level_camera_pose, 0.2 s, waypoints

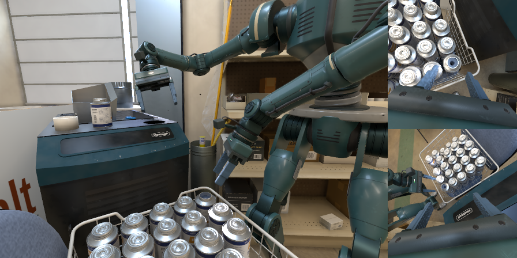R -114 35 595, 26 85 -46, -96 21 -17, 96. L 71 235 493, -50 87 3, 5 0 100, 66. Camera 941, 0 20 98, 100 1 0
R471509399526585454404521483096 L518559373450587503505500600066

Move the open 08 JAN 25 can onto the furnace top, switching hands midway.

R472509399526585454404521483096 L518561374449586504507500600066
